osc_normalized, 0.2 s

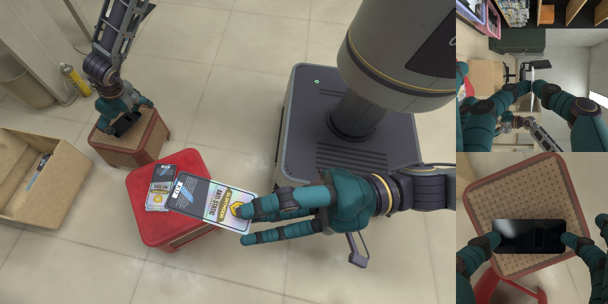R 185 -951 285, -12 -29 -95, -93 37 0, 113, tips 0 -74 233, 37 124 232, 0 67 235, -37 124 232. L 547 -363 637, 35 -94 -2, 0 -2 100, 0, tips 0 14 231, 37 -124 233, 0 -11 235, -37 -124 233. Camera 649 -379 1091, -44 -11 -89, -21 98 -1

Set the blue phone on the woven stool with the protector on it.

[-0.001, 0.001, -0.001, 0.009, 0.008, -0.012, 0.03, 0.000, 0.000, 0.000, 0.000, 0.000, 0.000, 0.000, 0.000, 0.000, 0.000, 0.000, 0.000, 0.000, 0.000, 0.000, 0.000, 0.000, 0.000, 1.00, 0.000, 0.000, 0.000, 0.000, 0.000, 0.000, 0.000, 0.000, 0.000, 0.000, 0.000, 0.000]
